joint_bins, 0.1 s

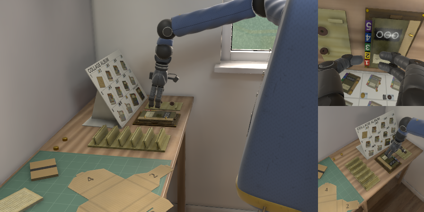R joints 101 60 -114 93 -66 2 12, 808 -506 53, 15 6 -99, -37 93 0, 38, tips 0 -31 158, 15 29 160, -15 30 160. Torso joints 671. Base. Camera -85 861 654, 51 -79 -35, -85 -53 -2

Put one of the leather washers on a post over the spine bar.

129 132 125 123 137 130 121 64 128 128 128 128 128 128 128 128 128 128 128 128 128
